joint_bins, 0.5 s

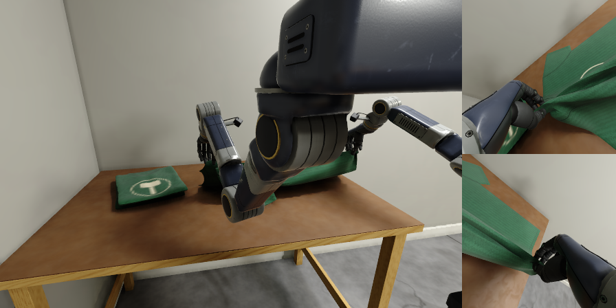R joints 48 61 -55 82 43 -79 14, 611 -310 985, 1 0 -100, 100 0 1, 0, tips 16 43 123, 23 58 125, 4 57 125, -12 52 122, -27 54 109. L joints 12 47 4 83 7 -93 -13, 609 301 987, 1 0 -100, -100 0 -1, 0, tips 18 -42 122, 24 -57 126, 3 -56 125, -13 -51 122, -28 -51 110. Torso joints 586. Base. Camera -214 356 1275, 94 -15 -30, -16 -99 -2

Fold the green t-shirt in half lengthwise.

110 155 143 102 137 125 124 2 128 128 128 128 128 128 128 128 128 128 128 128 128 128 128 127 162 127 103 127 126 131 0 128 128 128 128 128 128 128 128 128 128 128 128 128 128 128 128 128 128 128
